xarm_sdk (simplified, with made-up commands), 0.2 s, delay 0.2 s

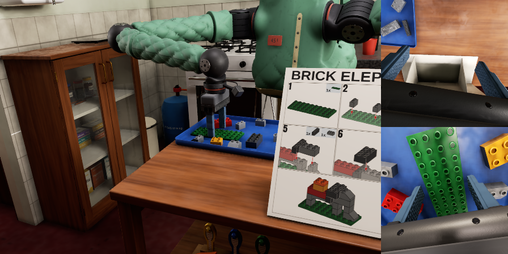R 642 -18 26, 0 0 -100, 99 14 0, 73. L 581 468 318, 0 0 -100, 0 100 0, 110. Camera 1479 538 400, -74 -58 -34, -60 80 -7
right.set_servo_cartesian([642.1, -18.4, 25.6, -179.9, -0.1, 98.0])
right.set_gripper_position(565)
left.set_servo_cartesian([581.1, 467.8, 318.4, -180.0, -0.1, -180.0])
left.set_gripper_position(850)

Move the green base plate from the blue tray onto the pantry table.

right.set_servo_cartesian([642.7, -18.5, 18.2, -180.0, 0.0, 98.0])
left.set_servo_cartesian([580.8, 467.9, 318.4, -180.0, -0.1, -180.0])
